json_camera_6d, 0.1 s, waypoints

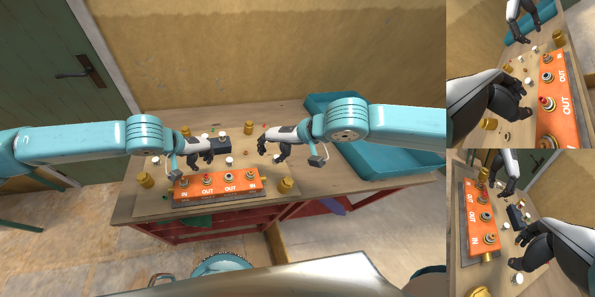R 153 22 483, 0 63 78, -74 -53 42, 37, tips 15 21 124, 24 73 125, 6 73 126. L -70 49 488, 0 63 78, -71 55 -45, 29, tips 15 -25 125, 24 -69 126, 6 -68 125. Base. Head -8 51. Camera 536, 0 -63 -78
{"right": {"position": [0.153, 0.022, 0.483], "rotation": [-0.674, 0.574, -0.465, -0.739, -0.525, 0.422], "gripper": 0.037, "thumb": [0.015, 0.021, 0.124], "index": [0.024, 0.073, 0.125], "middle": [0.006, 0.073, 0.126]}, "left": {"position": [-0.070, 0.049, 0.488], "rotation": [0.706, 0.552, -0.443, -0.708, 0.548, -0.446], "gripper": 0.029, "thumb": [0.015, -0.025, 0.125], "index": [0.024, -0.069, 0.126], "middle": [0.006, -0.068, 0.125]}, "base": [0.000, 0.000, 0.000], "head": [-0.132, 0.893]}

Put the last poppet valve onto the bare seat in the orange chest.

{"right": {"position": [0.204, -0.001, 0.494], "rotation": [-0.818, 0.447, -0.363, -0.576, -0.638, 0.512], "gripper": 0.037, "thumb": [0.015, 0.021, 0.124], "index": [0.024, 0.073, 0.125], "middle": [0.006, 0.073, 0.126]}, "left": {"position": [-0.015, 0.021, 0.515], "rotation": [0.722, 0.540, -0.432, -0.691, 0.565, -0.451], "gripper": 0.029, "thumb": [0.015, -0.024, 0.125], "index": [0.024, -0.069, 0.126], "middle": [0.006, -0.069, 0.125]}, "base": [0.000, 0.000, 0.000], "head": [-0.117, 0.885]}
